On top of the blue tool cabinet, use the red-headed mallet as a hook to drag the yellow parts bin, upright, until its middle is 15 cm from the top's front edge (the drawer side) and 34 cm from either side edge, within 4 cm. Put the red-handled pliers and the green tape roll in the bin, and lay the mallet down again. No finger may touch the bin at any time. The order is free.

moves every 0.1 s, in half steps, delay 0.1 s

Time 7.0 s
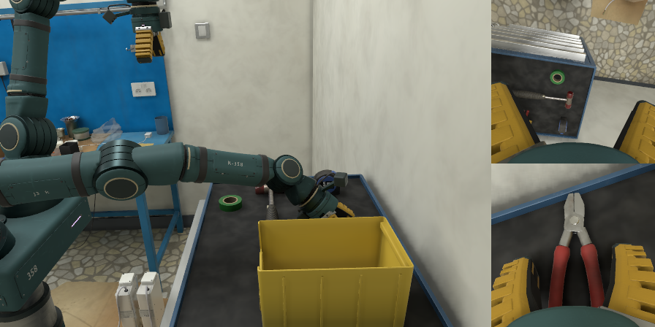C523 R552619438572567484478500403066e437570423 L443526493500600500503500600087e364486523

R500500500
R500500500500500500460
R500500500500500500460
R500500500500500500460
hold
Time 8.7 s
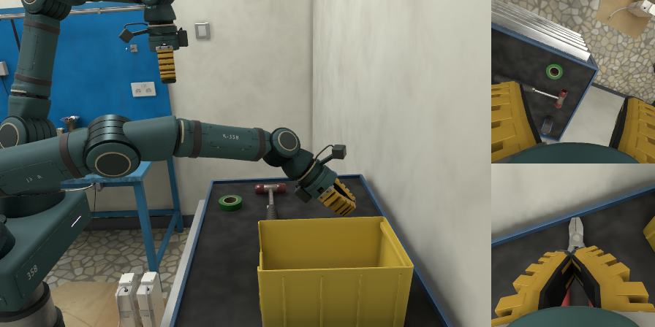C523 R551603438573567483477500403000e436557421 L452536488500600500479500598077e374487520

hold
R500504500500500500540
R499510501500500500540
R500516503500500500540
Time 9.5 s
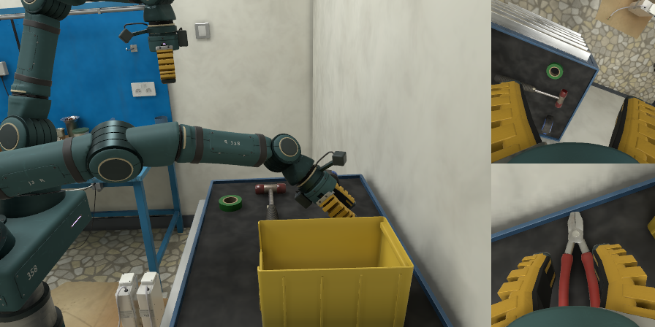C523 R551609438571568482476500403056e437562422 L452536488500600500479500598077e374487520

R501520501
R501518501
R501518501
R500520500
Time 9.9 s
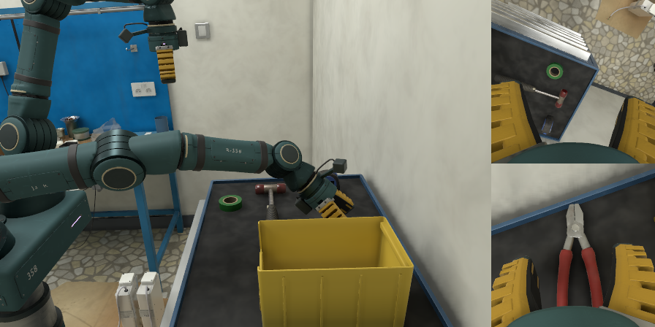C523 R552613439571568482476500403066e437566423 L452536488500600500479500598077e374487520

R499522501
R500522500
R500522500
R500522500
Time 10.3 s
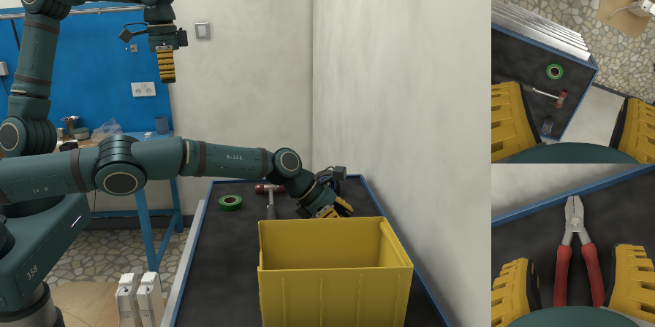C523 R551618439571568482476500403066e437569424 L452536488500600500479500598077e374487520

R500516500
hold
hold
R500500500500500500470
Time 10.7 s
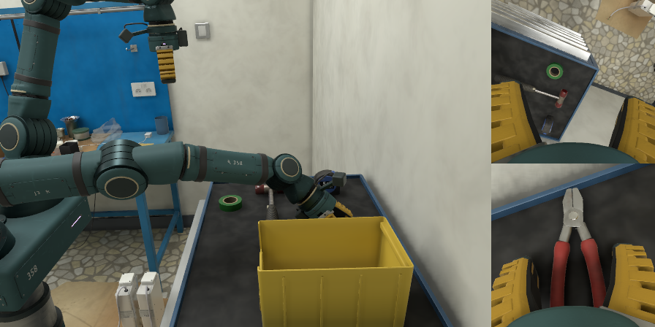C523 R551619439571568482476500403066e437570424 L452536488500600500479500598077e374487520

hold
hold
hold
hold
hold
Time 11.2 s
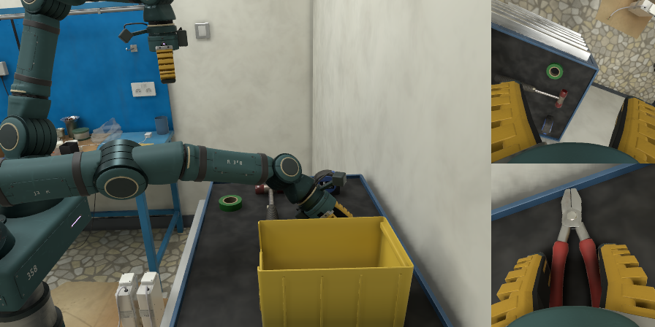C523 R551619439571568482476500403047e437570424 L452536488500600500479500598077e374487520

R500502500
R497502500501498501500
R490502498503496503500
R479502497503494506500
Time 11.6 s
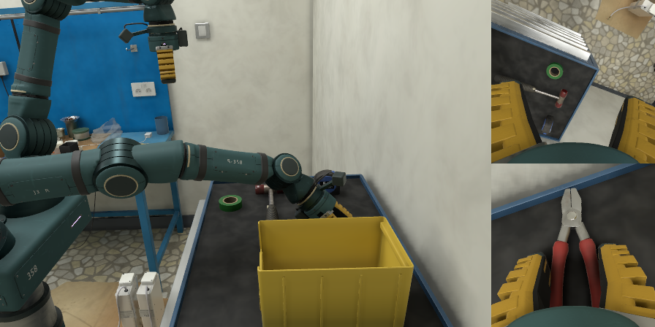C523 R551619439571569484477500403047e437567423 L452537488500600500479500598077e374487520

R468502497501490507500
R461502495501488510500
R456502493502488511500
R459502493502488511500
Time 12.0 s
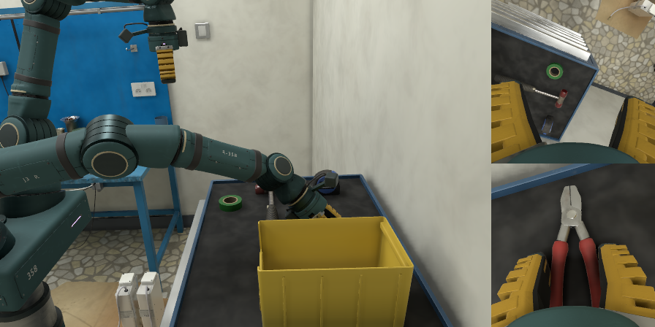C523 R543619438567573490485500401047e436552416 L452537488500600500479500598077e374487520

R466502495502490509500
R473502497501492507500
R483500499501494504517
R492500500
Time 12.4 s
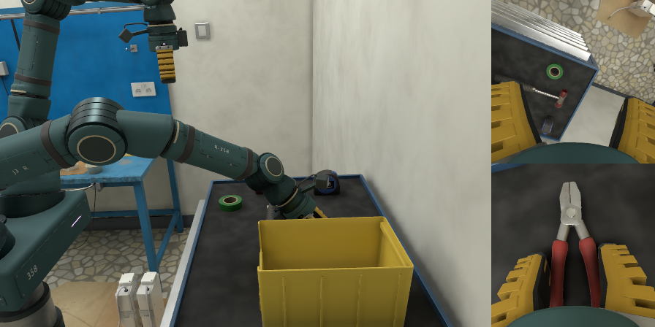C523 R537619437565576494492500400046e435546412 L452536488500600500479500598077e374487520

hold
hold
hold
hold
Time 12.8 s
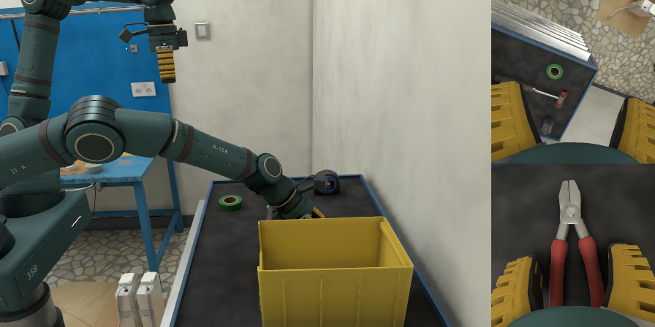C523 R537619437564576495492500400061e435545411 L452536488500600500479500598077e374487520

R503500500
R507500499501502504500
R511498498501502510500
R520496498501504516500
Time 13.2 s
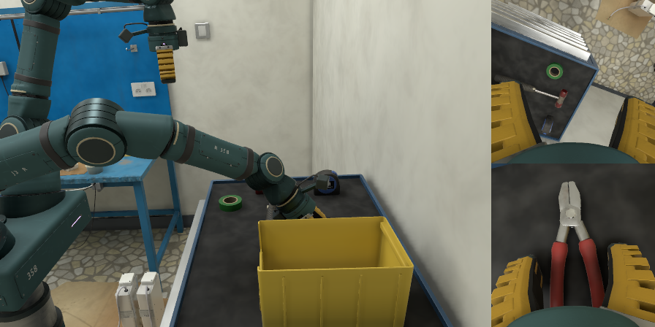C523 R539619437560580494491500400061e435548411 L452536488500600500479500598077e374487520

R523498498502504517500
R521500497502504517500
R514500498502502511500
hold
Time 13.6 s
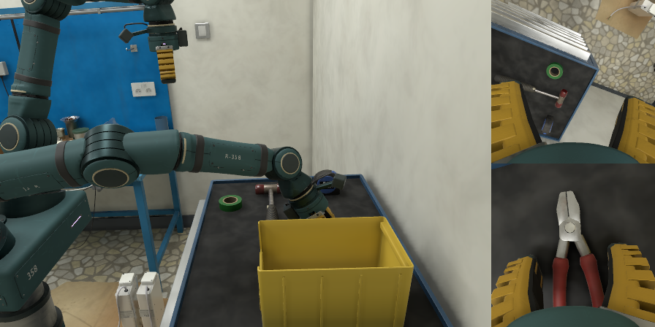C523 R542619436552585494488500401061e438561415 L452537488500600500479500598077e374487520

hold
R500500500499500501500
hold
R501500501500500500500
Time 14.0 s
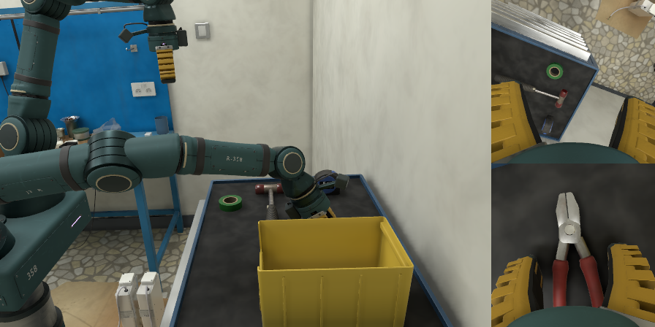C523 R542619436551586494489500401061e438563415 L452536488500600500479500598077e374487520

L500500500500500500473
R500500500
R500504500500502500500
R500506500
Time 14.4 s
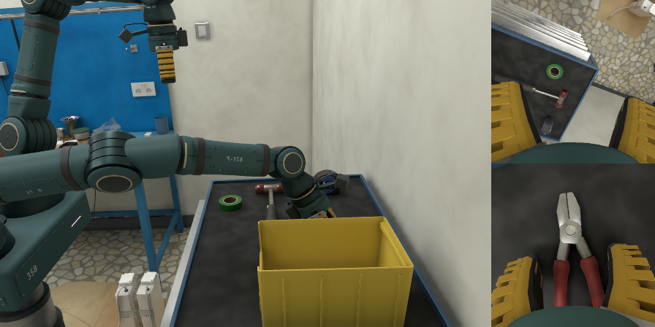C523 R543619436551586494488500401061e438563416 L452536488500600500479500598077e374487520

R500506500500502500500
hold
hold
R499500501500500500460
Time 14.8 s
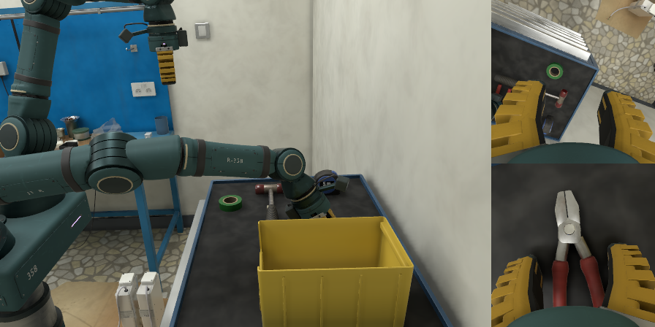C523 R543620436551586493487500401061e438563416 L452536488500600500479500598052e374487520

R499500501500500500460
R500500500500500500460
hold
hold
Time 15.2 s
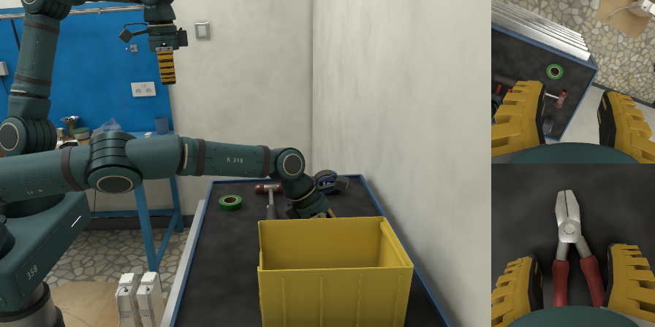C523 R542620436551586493487500401061e438563416 L452536488500600500479500598052e374487520

hold
hold
hold
R500500500500500500460
R500502500500500500490
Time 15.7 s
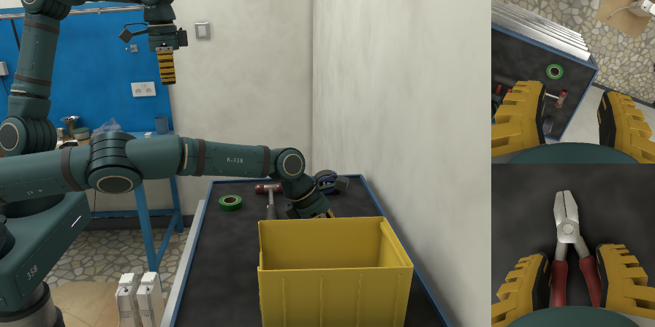C523 R542620436551586493487500401043e438563416 L452536488500600500479500598052e374487520

R503502500500500500490 L503502500
R500492500500500500490 L507508496500494500500
R500476500500500500490 L516518491500488500500
R497450500 L528532483500480500500
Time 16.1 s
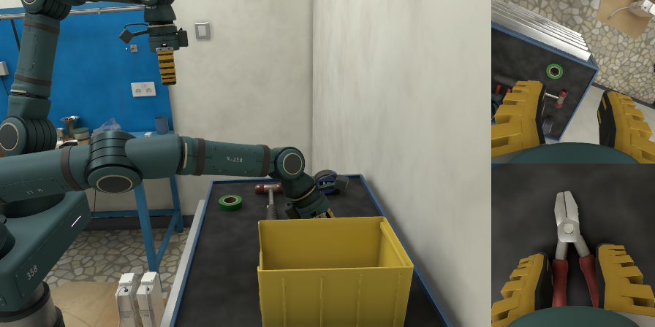C523 R542619436551586493487500401042e438561415 L453538488500600500476500597052e375487519

R493428501 L537542478500472500500
R493412501 L544550474500468500500
R492412500 L548554473500466500500
R489414497 L550558472500464500500
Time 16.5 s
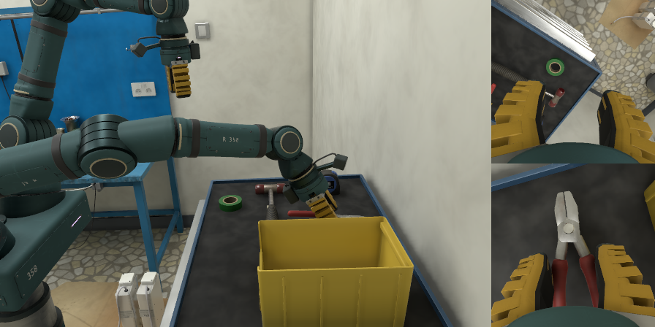C523 R541603437552585493487500401042e436550414 L461547483499600500457500590052e386490514

R483420493 L547556472500464500500
R468428483500498500500 L547554472500464497500
R448440469 L548556473500464497500
R432456454500498503500 L545554473499464499500
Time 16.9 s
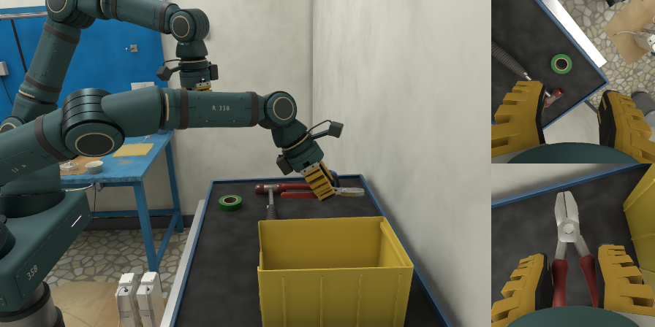C523 R536587434552585494488500401042e430534406 L472559477500600500434500575052e397494508

R420464446500496503500e442408420 L548556473500464500500
R414472440501496501500 L550558472500464500500
R414482437501496501500 L548556470500464497500
R415490434501496501500 L548556473500464497500
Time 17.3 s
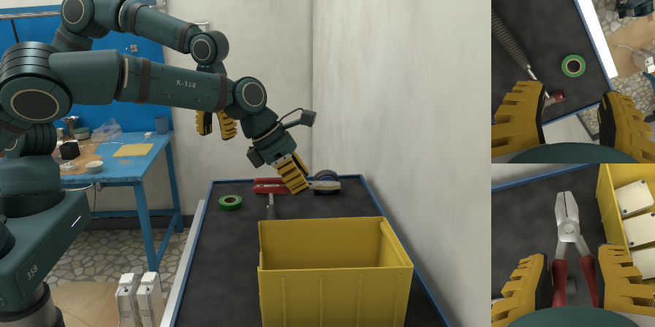C523 R519580422552585495490500400042e417515390 L483572471499600500416499555052e408502500

R417498434500496503500 L548554473499464499500
R419504433499496501500 L548556473500464500500
R419506430499496501500 L550558472500464500500
R420506432501496501500 L547554472500466497500
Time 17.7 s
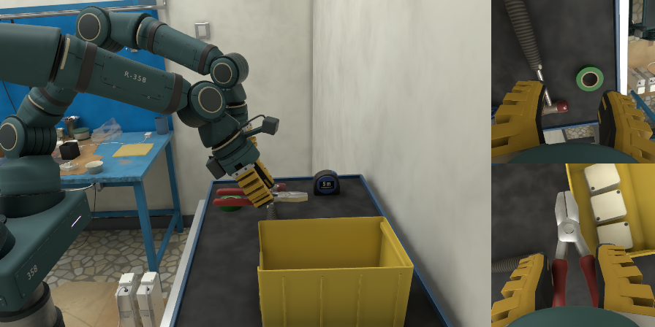C523 R499580406552585496493500400042e402504379 L495585464499600500404499527052e419512491

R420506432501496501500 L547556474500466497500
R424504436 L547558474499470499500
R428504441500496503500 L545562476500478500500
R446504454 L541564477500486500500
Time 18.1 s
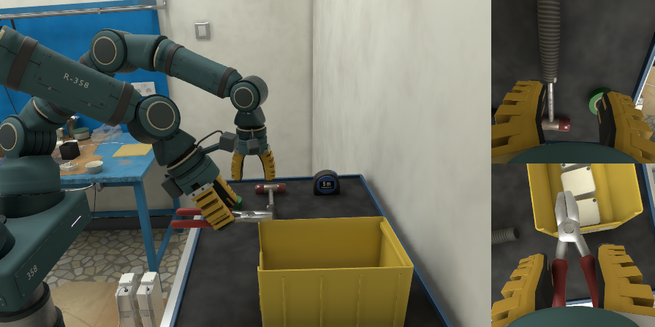C523 R485581394552585498495500400042e387498372 L504596459500600500400500507052e428526484

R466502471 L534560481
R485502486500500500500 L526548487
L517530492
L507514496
